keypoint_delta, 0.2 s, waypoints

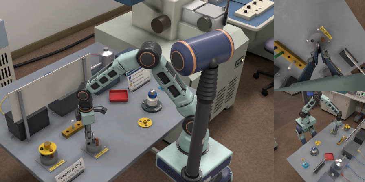R -202 1235 1280, 0 100 0, 33 0 -94, 12. Base. Camera 1317, 2 59 80, 100 -3 0

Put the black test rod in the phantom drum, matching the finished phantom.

R500501500496500512504500488 B500500500
